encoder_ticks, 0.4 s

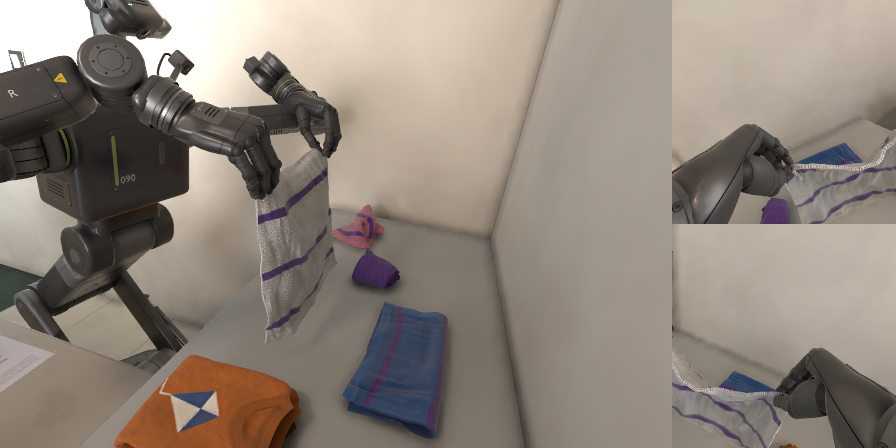R joints 104 54 -71 113 72 -60 60, 530 -123 1140, 25 42 -87, 93 15 34, 0, tips 14 38 126, 17 52 126, 4 50 126, -13 47 122, -28 49 110. L joints 103 45 -65 125 56 -89 87, 492 111 1142, 37 -29 -88, -93 -15 -34, 0, tips 14 -46 122, 21 -58 126, 4 -51 124, -13 -51 122, -27 -52 109. Torso joints 240. Base. Camera 841 -542 1304, -38 83 -40, 89 45 9
3231,2660,1236,3335,2867,1367,2735,0,14,38,126,17,52,126,4,50,126,-13,47,122,-28,49,110,3222,2561,1306,3467,2687,1033,3038,0,14,-46,122,21,-58,126,4,-51,124,-13,-51,122,-27,-52,109,240,0,0,2048

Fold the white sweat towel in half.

3231,2660,1236,3334,2867,1367,2734,0,18,67,113,20,35,119,5,42,122,-13,47,122,-28,50,110,3222,2561,1306,3466,2687,1033,3038,0,17,-61,115,20,-45,121,4,-50,122,-13,-51,122,-27,-52,109,240,-1,0,2048
